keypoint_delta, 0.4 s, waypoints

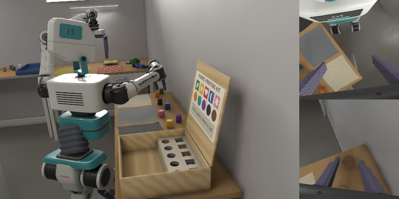R 60 594 1961, 20 87 46, 92 -1 -39, 54. L -352 262 1651, 0 100 0, -94 0 33, 128. Base. Camera 642, -2 33 94, 100 5 0

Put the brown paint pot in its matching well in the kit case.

R502516506500500500500500500 L500500500
